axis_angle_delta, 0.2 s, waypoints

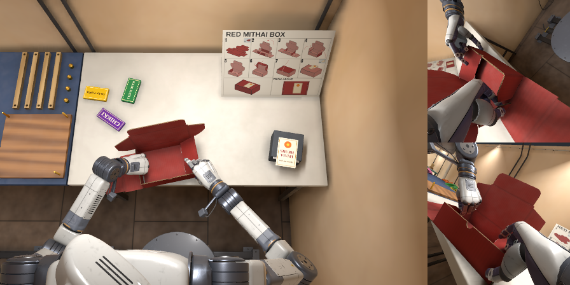R 434 -110 856, 40 44 -81, 67 46 58, 49, tips 14 3 124, 15 90 126, 6 43 73, -10 40 66, -21 40 59. L 453 104 840, 39 23 -89, -2 97 24, 0, tips 15 -40 124, 17 -52 125, 7 -45 63, -10 -43 56, -22 -42 51. Base. Camera 131 -194 2188, 29 0 -96, 0 -100 0

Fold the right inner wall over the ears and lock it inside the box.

right position: 0.3 0.2 -1.3; rotation: 0.36 0.42 -0.83 9.6; gripper: 3.4; thumb: -0.1 0.3 0.0; index: 0.0 0.0 0.0; middle: 0.0 -0.2 0.4; ring: 0.0 -0.1 0.1; little: 0.0 0.0 0.0
left position: -0.1 0.0 -0.8; rotation: 0.32 0.93 -0.16 1.2; thumb: 0.0 -3.9 -2.3; index: 0.8 3.8 -2.6; middle: 0.0 0.0 0.0; ring: 0.0 0.0 0.0; little: 0.0 0.0 0.0
base: 0.0 0.0 0.0
